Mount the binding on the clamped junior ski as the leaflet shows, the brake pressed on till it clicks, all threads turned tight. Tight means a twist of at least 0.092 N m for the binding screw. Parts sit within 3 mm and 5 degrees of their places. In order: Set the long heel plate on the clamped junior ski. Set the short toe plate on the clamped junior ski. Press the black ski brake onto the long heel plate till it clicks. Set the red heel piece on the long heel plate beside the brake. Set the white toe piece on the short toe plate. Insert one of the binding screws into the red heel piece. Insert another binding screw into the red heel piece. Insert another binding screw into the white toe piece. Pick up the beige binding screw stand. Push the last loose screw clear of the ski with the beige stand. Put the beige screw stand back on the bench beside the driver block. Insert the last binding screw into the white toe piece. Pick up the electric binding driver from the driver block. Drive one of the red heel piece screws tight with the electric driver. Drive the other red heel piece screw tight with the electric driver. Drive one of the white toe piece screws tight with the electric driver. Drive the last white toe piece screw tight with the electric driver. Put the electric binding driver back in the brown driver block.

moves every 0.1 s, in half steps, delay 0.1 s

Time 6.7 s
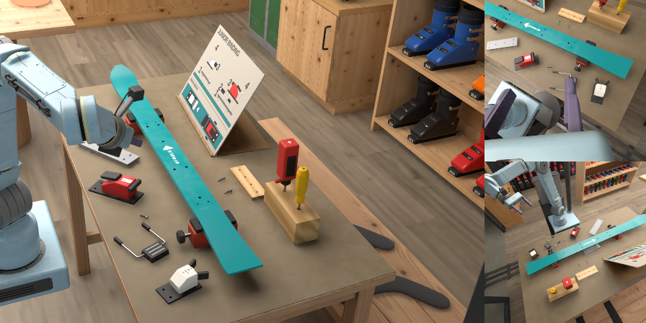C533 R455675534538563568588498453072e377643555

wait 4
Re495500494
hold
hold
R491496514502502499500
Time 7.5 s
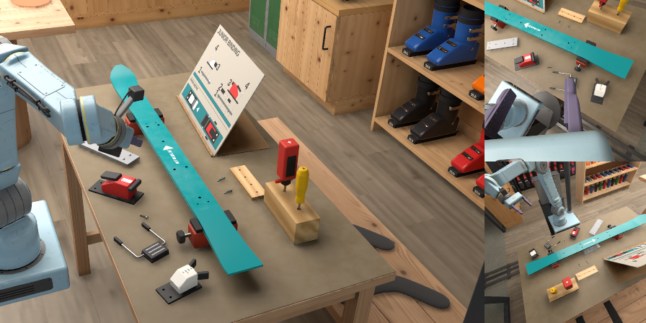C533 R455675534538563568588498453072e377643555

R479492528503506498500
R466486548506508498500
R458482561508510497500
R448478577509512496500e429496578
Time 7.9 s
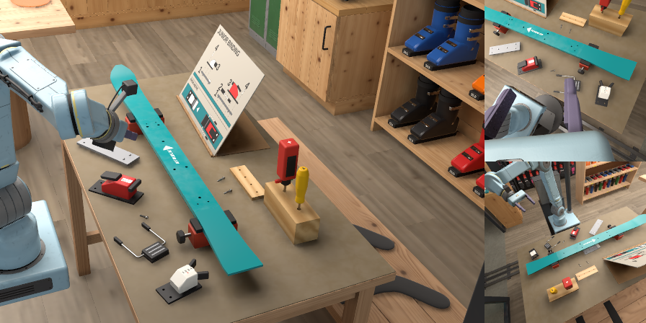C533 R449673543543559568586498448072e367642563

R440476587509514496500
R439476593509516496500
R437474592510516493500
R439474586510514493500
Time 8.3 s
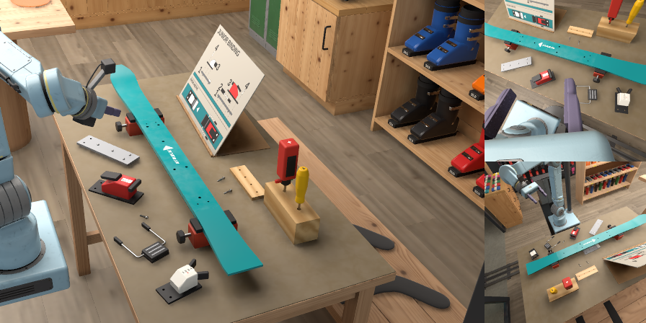C533 R437668560552554567580498440072e349644584

R439474586509514496500e438536604
R442476583509514496500e447544607
R447478580508512494500e445550594
R451480572508510494500e445550576
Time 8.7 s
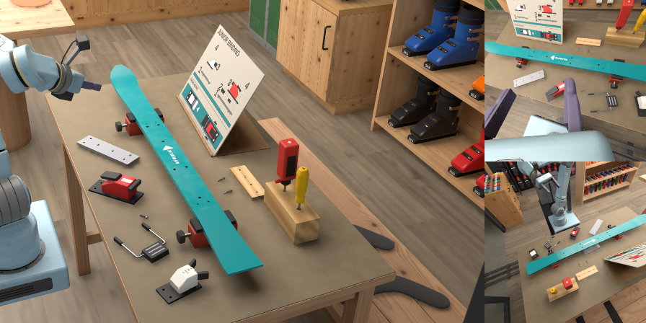C533 R425663579561547564572499431072e336653606

R455482564506510495500
R466486548505508496500
R477492532503506498500
R489496516
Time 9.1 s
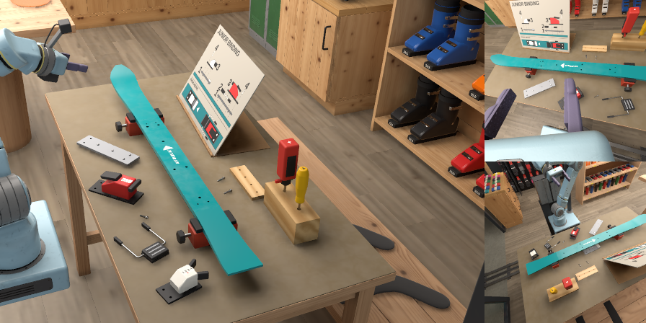C533 R415659592568542561567500426072e329662618

hold
hold
hold
R500512513500492500500
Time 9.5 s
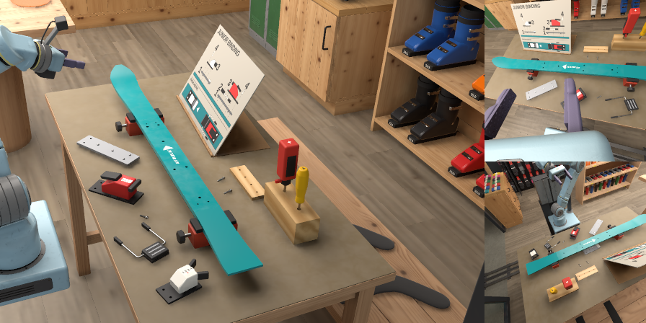C533 R415659592568542561567500425072e329663619

R499528528498482501500
R499546548495470504500e492498489
R498560561494462505500e502496493
R499576576491454504500e507492492
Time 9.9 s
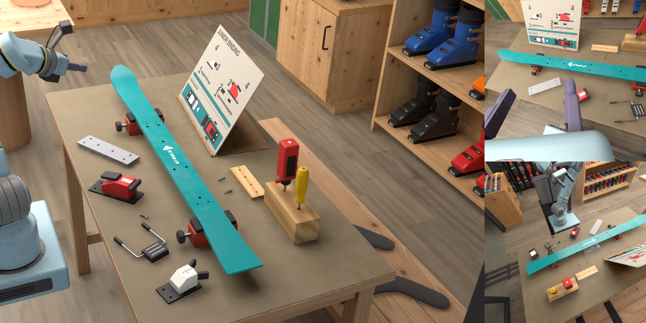C533 R415666600556544570578500437072e327662617

R497584582491448504500e512486489
R495586584491446504500e522484489
R495586584491444504500e530482487
R496584581490446503500e540480487
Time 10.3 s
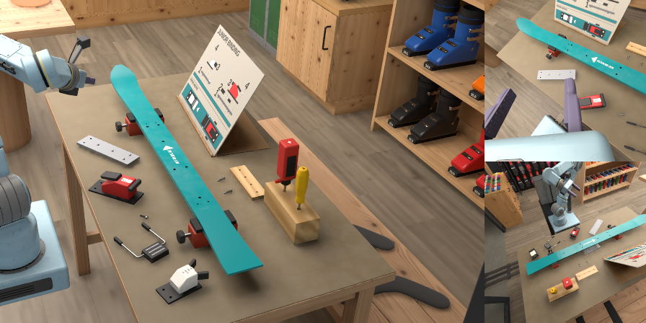C533 R414685618525551582596499471072e331659615

R497584580488446501500e546476485
R496582575490448500500e553474480
R497578572490450500500e558476481
R498570564490456500500e560480487
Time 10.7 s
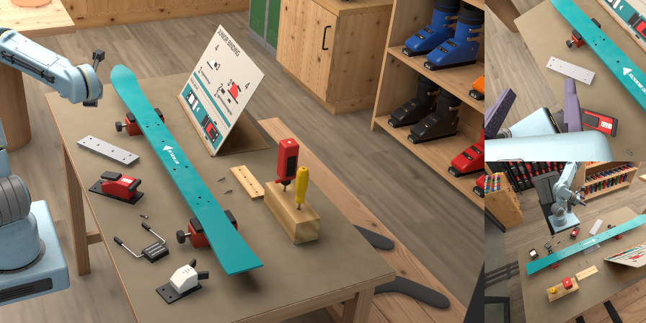C533 R413705636488558581599499515072e342654612

R500564560492460499500e561488502
R499562558492460496500e560508533
R500568563492456496500e557532570
R500576567491452494500e558546584
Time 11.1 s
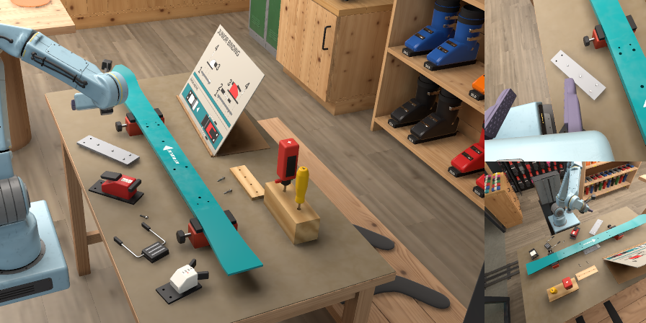C533 R412717648468562572591499541072e355656618

R500578567491452494500e557544572
R499574566492454493500e551542562
R501570562494456495500e545546556
R502566556494460495500
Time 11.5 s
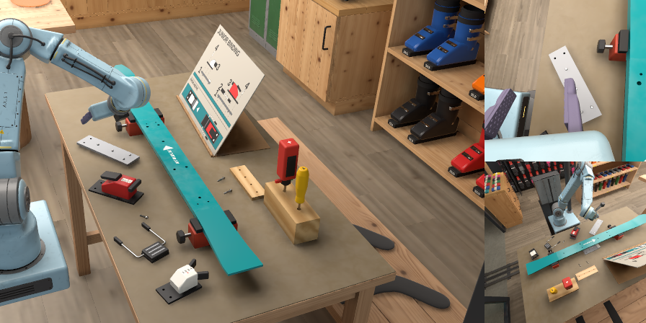C533 R412734662448568552571499571072e366666633

R501548542496470495500
R500534530496480495500
R501518514498490497500
hold
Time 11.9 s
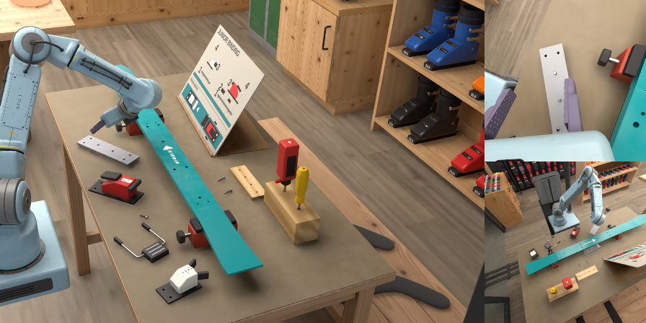C533 R413744671441571538554500584072e370672639

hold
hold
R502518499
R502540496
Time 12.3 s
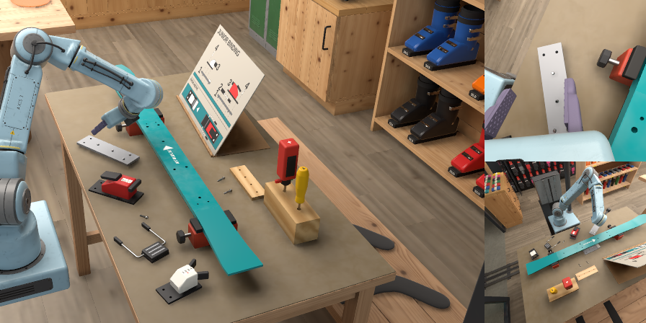C533 R413745670441571538554500584072e371673640

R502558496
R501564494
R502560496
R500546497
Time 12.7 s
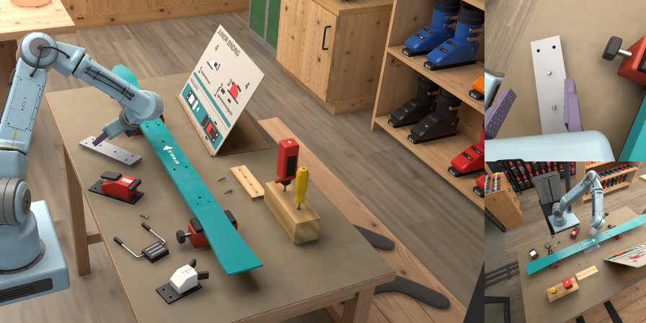C533 R413758669441571538554500584072e373680646

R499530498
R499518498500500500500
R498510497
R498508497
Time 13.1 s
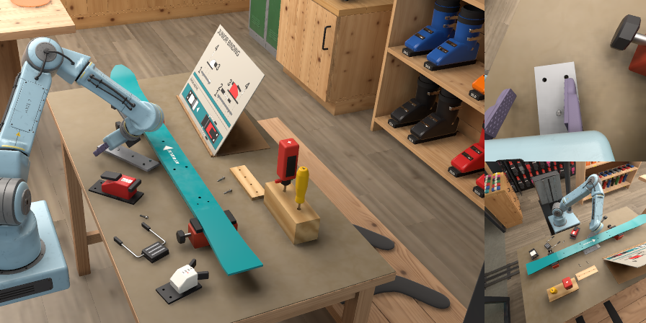C533 R413762669441571539554500584072e374683648

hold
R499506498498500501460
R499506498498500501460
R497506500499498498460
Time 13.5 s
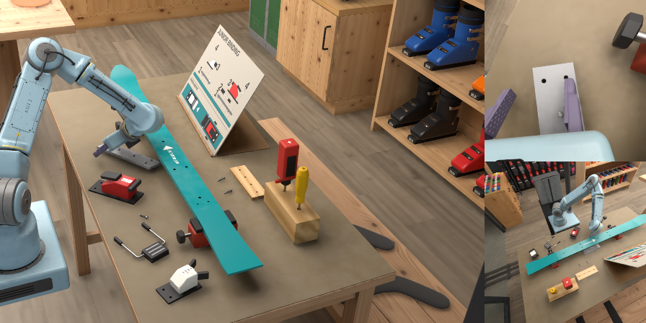C533 R413762669440570539555500584067e375682648

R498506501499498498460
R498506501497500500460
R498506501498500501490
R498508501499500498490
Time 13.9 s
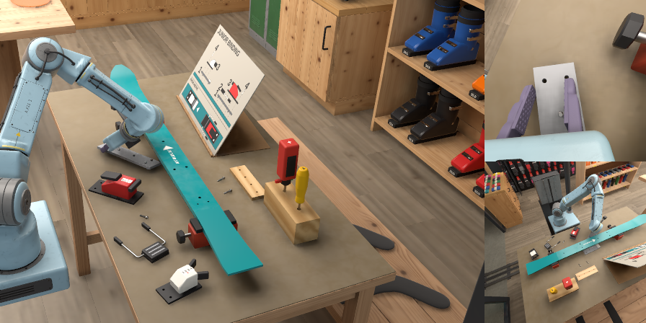C533 R413762669440570539554500584037e375682648

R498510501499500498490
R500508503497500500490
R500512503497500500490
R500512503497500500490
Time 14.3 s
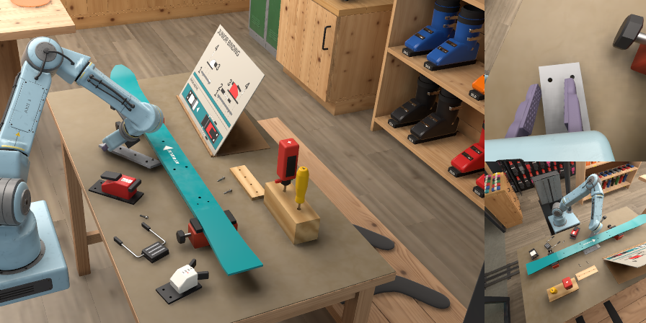C533 R413762669440570539554499584033e374682648

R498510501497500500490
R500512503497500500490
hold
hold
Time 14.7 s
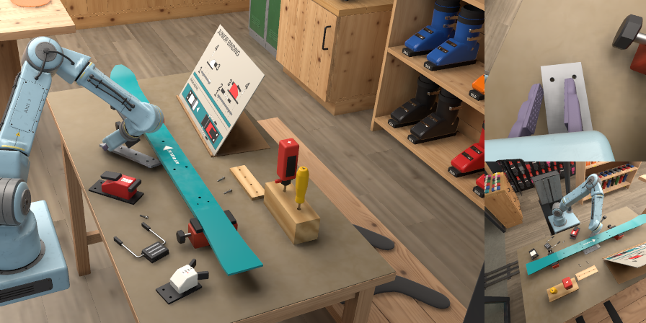C533 R413761668441570540554498584030e374682647

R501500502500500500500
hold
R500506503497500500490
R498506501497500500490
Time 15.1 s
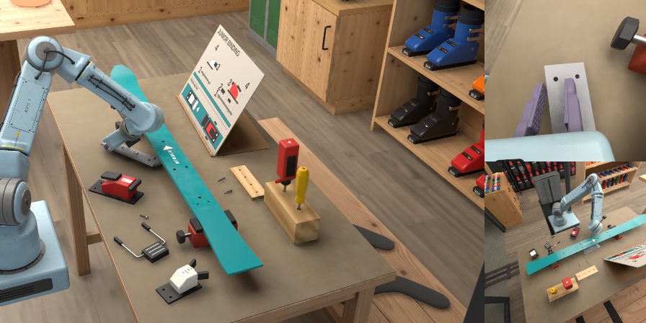C533 R413761668441570540554498584026e374681647

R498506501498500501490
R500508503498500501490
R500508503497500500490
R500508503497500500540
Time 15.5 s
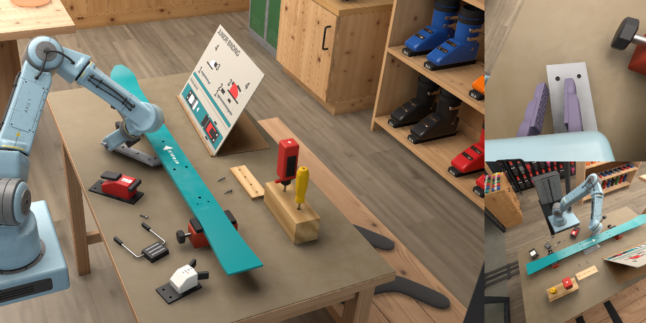C533 R413760668441569541554498584023e375681647

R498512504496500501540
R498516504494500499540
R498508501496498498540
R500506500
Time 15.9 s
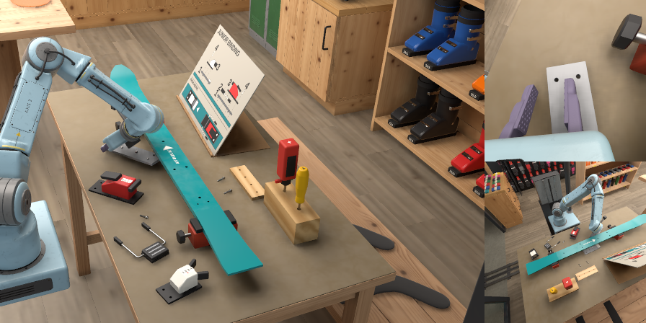C533 R413762669441570539554499584060e374682648

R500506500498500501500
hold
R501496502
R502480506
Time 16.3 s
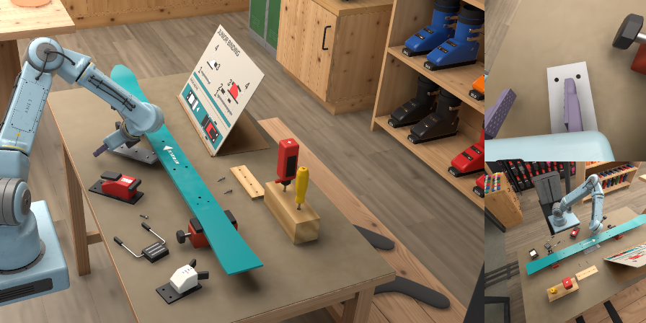C533 R413762669440570539554500584072e374682648

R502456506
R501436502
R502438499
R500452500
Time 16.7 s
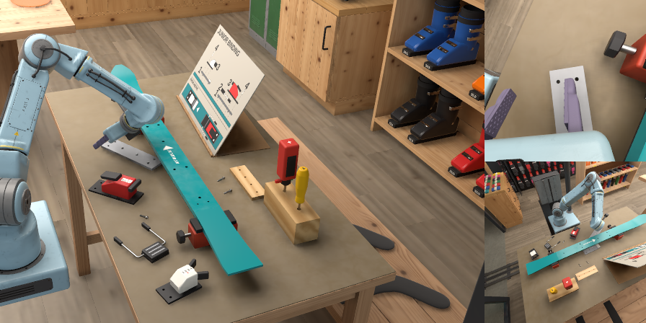C533 R413750669440571538554500584072e372676642

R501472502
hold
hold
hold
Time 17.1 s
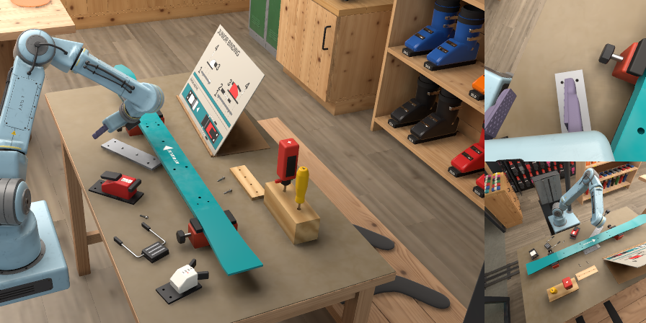C533 R413747670440571538554500584072e372674641

hold
B500494500
B500481500
B500466500
R500498497 B500458500
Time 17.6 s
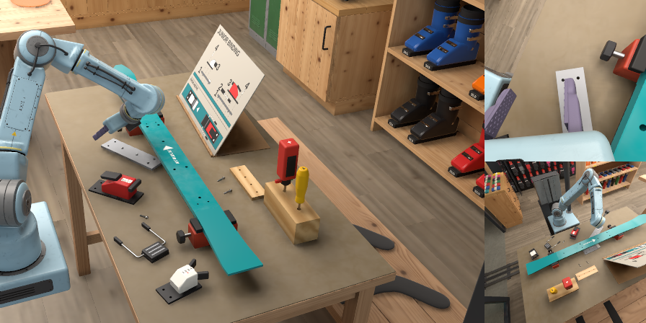C533 R415747665440571538554500584072e375674634

B500459500
B500471500
B500487500
hold
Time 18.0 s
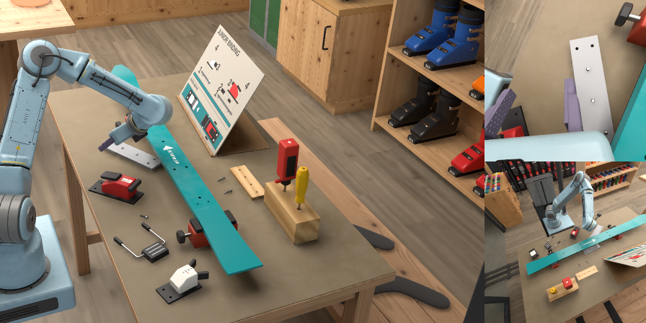C533 R422746651440570538554500584072e380674622

hold
hold
hold
hold
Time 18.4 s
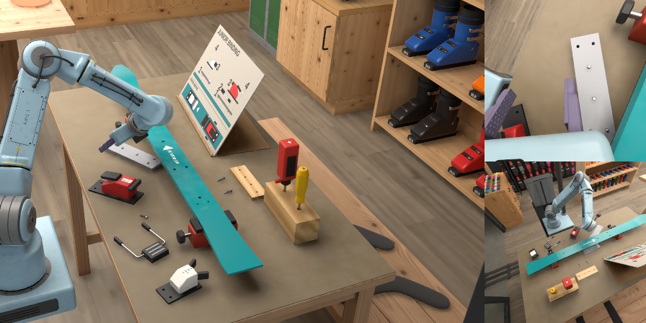C533 R421747652440570538554500584072e380674623

R499500498500490500500
R497500500500478500500
R496498498500464500500
R493498498500452500500
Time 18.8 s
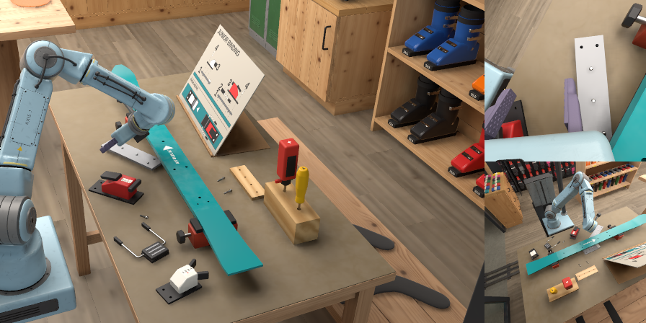C533 R421746651435570528540500592072e383673621

R493498498500444500500
R495498496500440500500e526506501
R495498496500438500500e512516513
R495498496499438498500e503520518
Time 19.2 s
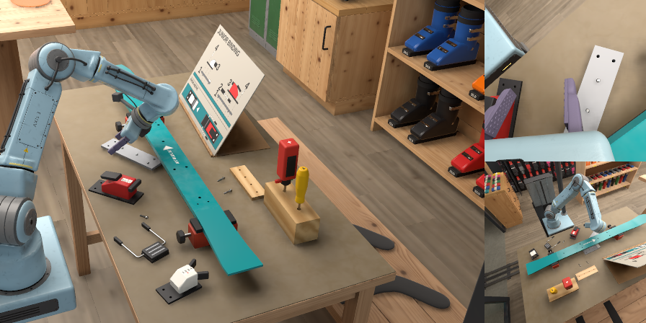C533 R420746650429570498498500600072e389674622

R495498496499438498500e497522520
R496498495500438500500e493520520
R498500497500440500500e488520521
R500498497500440500500e480522523
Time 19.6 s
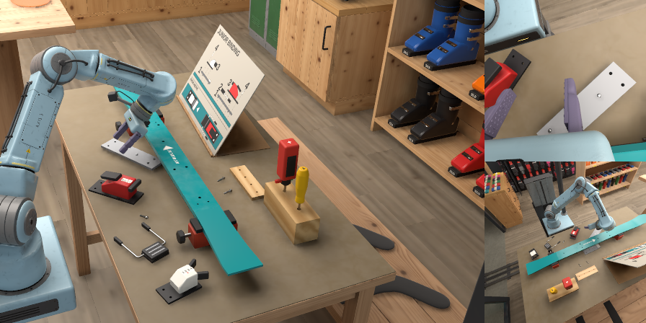C533 R419746650437571467453500588072e387678626

R500498497500438500500e474518519
R502498499500438500500e467518520
R502498499500438500500e456520521
R500498500499440498500e447520520
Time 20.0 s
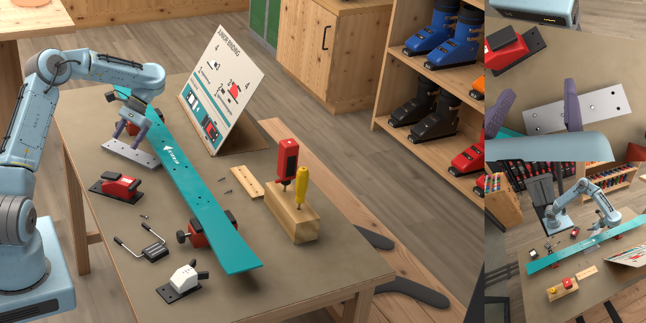C533 R420745649462571440415500553072e380683630

R501498502500440500500e445514514
R503498500500438500500e443512510
R504498502500438500500e439508506
R502498503499438498500
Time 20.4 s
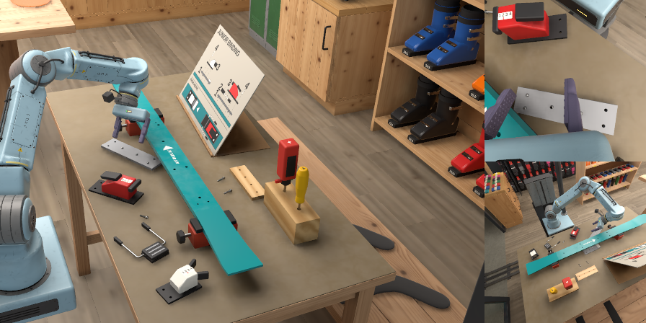C533 R420744650493571430400499510072e368685632

R504498505499438498500
R504498505502438499500
R505498506502440499500
R503498508502440499500
